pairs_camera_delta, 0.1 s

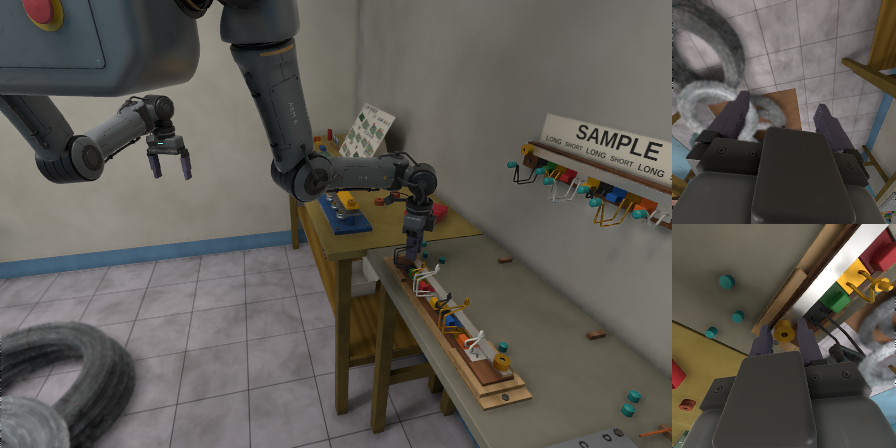R 213 75 974, 0 89 46, -47 40 -78, 37. L -526 -159 1142, 0 89 46, 99 7 -13, 94. Base. Camera 1387, 0 -89 -46

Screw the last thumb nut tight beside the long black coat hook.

R: position x=+0 y=+0 z=+0 rotation rx=+0.1 ry=-25.3 rz=-13.1 | L: position x=+0 y=+0 z=+0 | base forward=+0 left=+0 turn_left=+0.0
